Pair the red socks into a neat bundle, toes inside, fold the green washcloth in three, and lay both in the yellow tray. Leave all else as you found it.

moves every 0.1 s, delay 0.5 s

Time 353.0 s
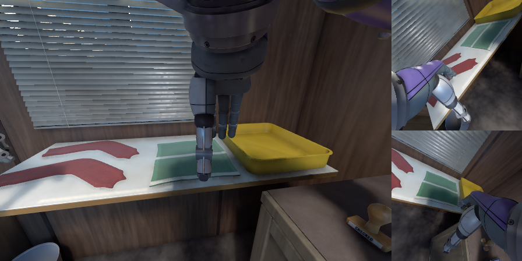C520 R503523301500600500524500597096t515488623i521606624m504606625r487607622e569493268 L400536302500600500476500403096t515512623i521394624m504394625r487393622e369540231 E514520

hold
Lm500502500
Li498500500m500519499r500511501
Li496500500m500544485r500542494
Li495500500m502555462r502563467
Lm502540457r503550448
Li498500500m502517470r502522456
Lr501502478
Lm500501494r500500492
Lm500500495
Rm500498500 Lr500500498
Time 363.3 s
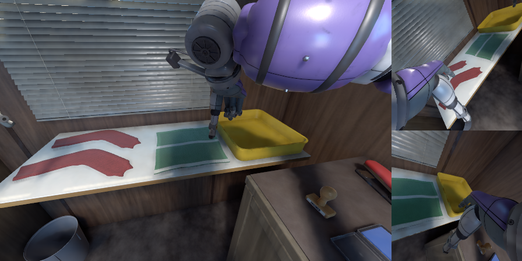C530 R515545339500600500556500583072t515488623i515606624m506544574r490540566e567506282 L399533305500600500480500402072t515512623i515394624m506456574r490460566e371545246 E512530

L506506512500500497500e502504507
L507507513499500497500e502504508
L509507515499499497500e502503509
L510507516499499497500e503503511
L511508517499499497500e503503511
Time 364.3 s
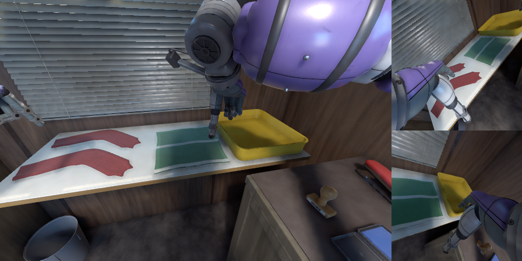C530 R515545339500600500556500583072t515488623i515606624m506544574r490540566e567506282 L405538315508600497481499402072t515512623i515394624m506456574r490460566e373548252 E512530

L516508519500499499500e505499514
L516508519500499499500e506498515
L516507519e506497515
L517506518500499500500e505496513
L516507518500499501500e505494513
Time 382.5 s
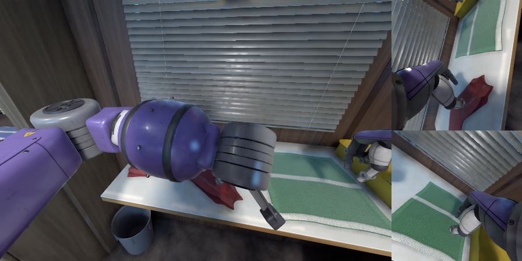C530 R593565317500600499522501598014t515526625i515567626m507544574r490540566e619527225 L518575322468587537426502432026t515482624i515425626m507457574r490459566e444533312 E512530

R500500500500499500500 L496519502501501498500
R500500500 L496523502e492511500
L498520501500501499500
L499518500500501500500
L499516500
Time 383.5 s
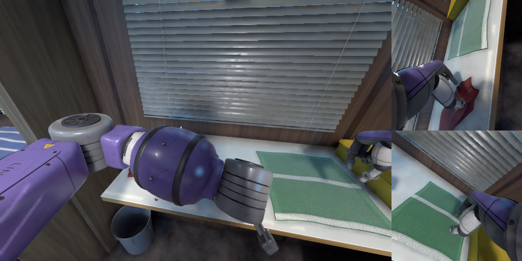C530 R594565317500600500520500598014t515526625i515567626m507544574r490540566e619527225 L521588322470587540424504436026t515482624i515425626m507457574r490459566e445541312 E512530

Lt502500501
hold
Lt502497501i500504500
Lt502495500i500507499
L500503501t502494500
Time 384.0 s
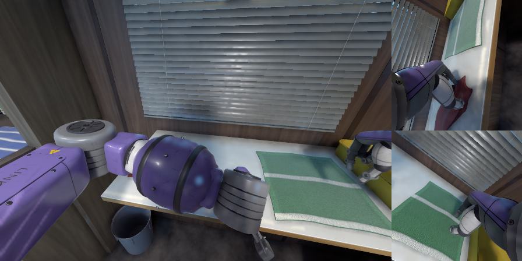C530 R594565317500600500520500598014t515526625i515567626m507544574r490540566e619527225 L521592322470587540424504436026t513482624i515425626m507457574r490459566e445543312 E512530

Li500506500
Lt503495500
Lt503495500i500504500
Lt503495500i500506500
Lt503495500
Lt503494500i500505500
Li501506500
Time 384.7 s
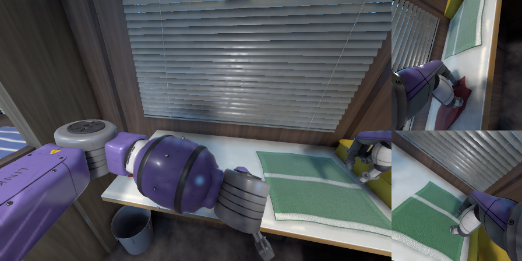C530 R594565317500600500520500598014t515526625i515567626m507544574r490540566e619527225 L521592322470587540424504436019t512477624i515431625m507457574r490459566e445543312 E512530

Lt503495500i501506500
Lt503495500
L499502500t503494500
Lt503494500
Lt503494500
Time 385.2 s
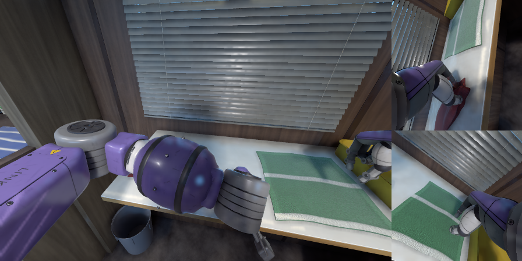C530 R594565317500600500520500598014t515526625i515567626m507544574r490540566e619527225 L521592322470587540424504436009t512471624i515439626m507457574r490459566e445543312 E512530

Lt504485495i503517494m500500499r500500499
Lt506473488i506529486m500500497r500500497
Li505528487
L499500500499500499500t505480492i504520491m500500497r500500497
L497493503495498496500t504489497i502512496m500500497r500500497
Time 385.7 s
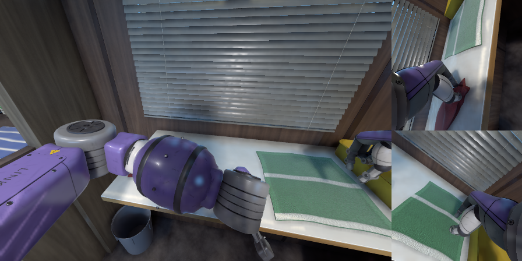C530 R594565317500600500520500598014t515526625i515567626m507544574r490540566e619527225 L521592322470587540424504436001t512466625i516443626m507457574r490459566e445543312 E512530

L493484506490496492500t503492498i501508497m500500497
L491477508487495489500t503494498i501506498m500500497r500500497e473491498
L490475508486495487500t503494499i501505499m500500497
L489475509486495486500t503498500i500501500m500500499r500499499
L487478510486495487500m500500503r500500502
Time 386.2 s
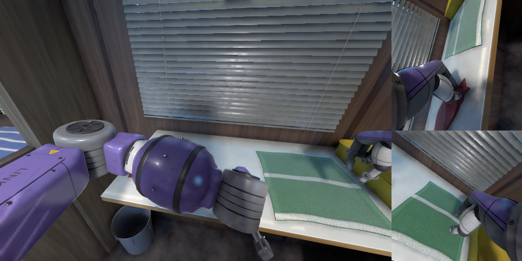C530 R594565317500600499520501598014t515526625i515567626m507544574r490540566e619527225 L521592322471587539424504436000t512464624i516447625m507456570r490459562e445543311 E512530

L486481511486494487500m500500505r500500504
L485484511487494486500i500502499r500501504
L484486512488494485500m500500503r500500503
L482487513488495485500
L482489513488495485500r500500501
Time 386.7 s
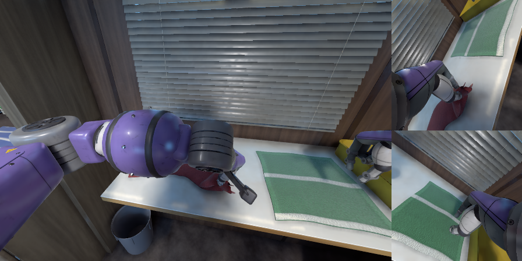C530 R594565317500600500520500598014t515526625i515567626m507544574r490540566e619527225 L517581325488598516430503428000t513465625i516447626m507456566r490459559e431541310 E512530

L482492513488495485500
L481495513488494484500
L481498513489494484500e474507483
Re500497498 L480501513489494484500
L481504513490495484500m500500501
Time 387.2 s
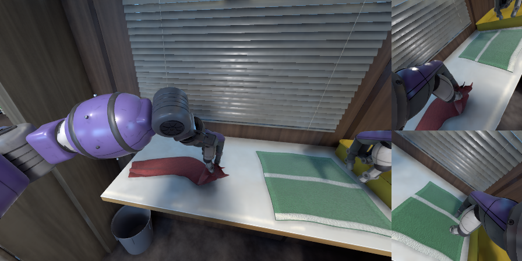C530 R594565317500600500520500598014t515526625i515567626m507544574r490540566e619527225 L509573330513599493439503421000t514465625i516447626m507457572r490459564e416543305 E512530

L480507513490494484500
L480510514490494484500
L480513513491495483500
L480515513491495483500
L480518513491494483500
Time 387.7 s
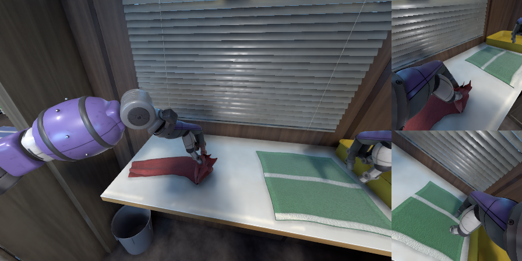C530 R594565317500600499520501598014t515526625i515567626m507544574r490540566e619527224 L501571336542588476448502415000t514465625i516447626m507457572r490460564e402547296 E512530

L481521513491494484500
L483523512493495486500
L486521509495496490500
L492514505498498494500
hold
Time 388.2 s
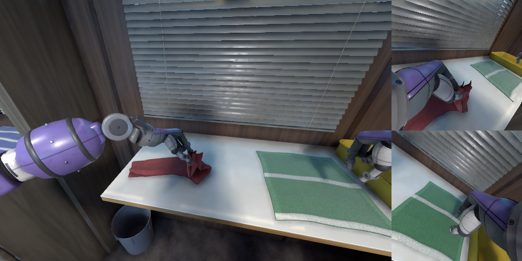C530 R594565317500600500520501598014t515526625i515567626m507544574r490540566e619526224 L491576343567567468457501410000t514465625i516447626m507457573r490460564e394554287 E512530

L500500500500500500500
hold
L500500500
hold
Li500502500r500500501
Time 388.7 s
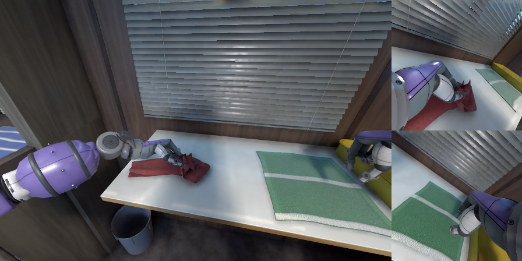C530 R594565317500600499520501598014t515526625i515567626m507544574r490540566e619526224 L485584348580550468463500407000t514465625i516447626m507457573r490460564e392562281 E512530

Lt501502500i500496501
L500499500t500511500i499486501m500500501r500500501
Lt500516500i499480499r500500501
L499498501t500514500i499480499
L494494504i499489499
L488488508
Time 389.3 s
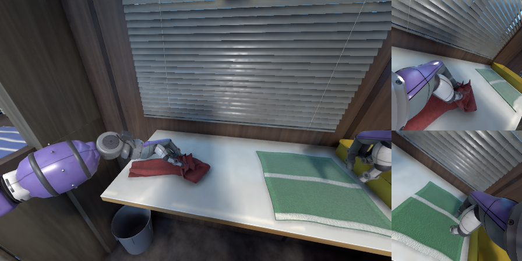C530 R594565317500600499520501598014t515526625i515567626m507544574r490540566e619526224 L485584348580550468463500407000t515465625i516446626m507457573r490460565e392562281 E512530

L481483510500498502500i500500499
L476482508501496504500
L471481504501492507500e482475488
L468483499502488510500
L466484496502486513500
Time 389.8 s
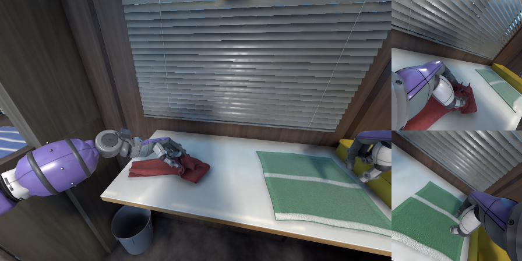C530 R594565317500600499520501598014t515526625i515567626m507544574r490540566e619526224 L483582349580550468463500407026t515481625i515424626m507457574r490460566e391562281 E512530

L467488494502486514500
L469492495502486513500
L469497496502486513500
L468503497502486513500
L469510498502486513500
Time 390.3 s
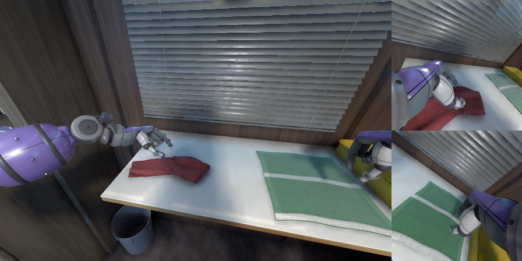C530 R594565317500600499520501598014t515526625i515567626m507544574r490540566e619526224 L469574351577560480476498403027t515482625i515425625m507457574r490460566e385552277 E512530

L472515500502487512500
L477515501501490510500
L487510501501494506500
hold
hold
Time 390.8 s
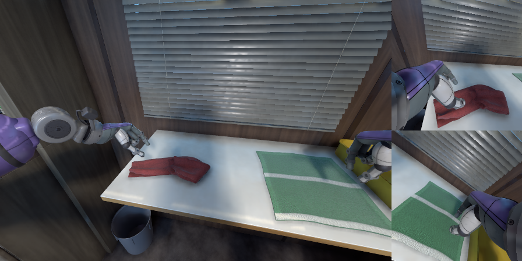C530 R594565317500600499520501598014t515526625i515567626m507544574r490540566e619526224 L452573350564577500501499400027t515482625i515425625m507457574r490460566e377542266 E512530

L500500500
L500501500
L500510498500501500500
L500519496501501500500
L499523496501501500500
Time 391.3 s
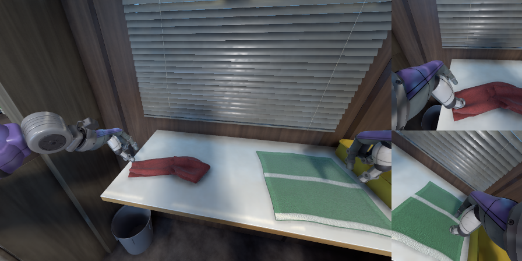C530 R594565317500600499520501598014t515526625i515567626m507544574r490540566e619526224 L444578351554584509514502401027t515482625i515425625m507457574r490460566e375540262 E512530

L499521498
L500518499
L500516500
L500513500
L500511500
L500507500
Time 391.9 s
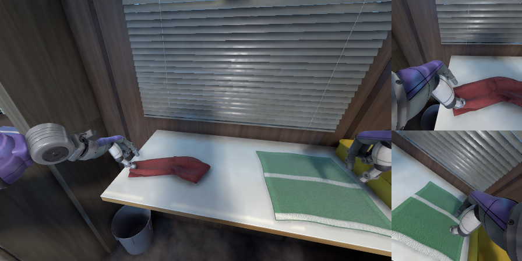C530 R594565317500600499520501598014t515526625i515567626m507544574r490540566e619526224 L444585349554584509512503401027t515482625i515425625m507457574r490460566e375540261 E512530

hold
hold
hold
Lt498500499
hold
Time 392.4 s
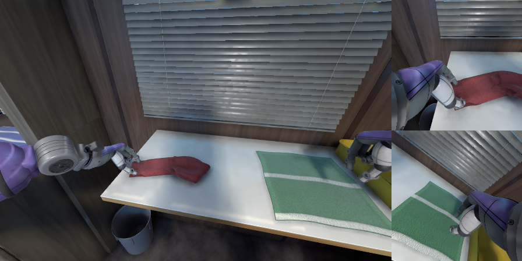C530 R594565317500600500520500598014t515526625i515567626m507544574r490540566e619526224 L444592349554584510513503401027t516482625i515425625m507457574r490460566e375542262 E512530

Lt498498500i500502501
Lt498496500i500504500
L501503500i500505500
Lt499496500i500506500
Lt499496500
L500503500i500505500
Lt498496500i500506500
Li500506500
Lt498496500i500506500
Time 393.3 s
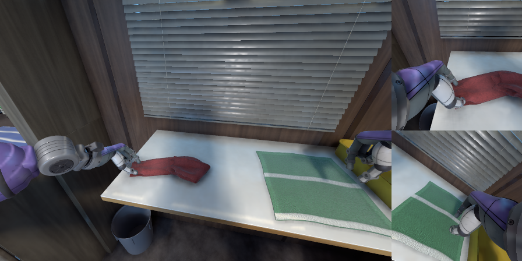C530 R594565317500600500520500598014t515526625i515567626m507544574r490540566e619526224 L444592349554584510513503401023t517480624i515427625m507457574r490460566e375542262 E512530

Lt498496500i500507500
Lt498496500i500507500
Lt498495500i500507500
Lt498495500
Lt498495500
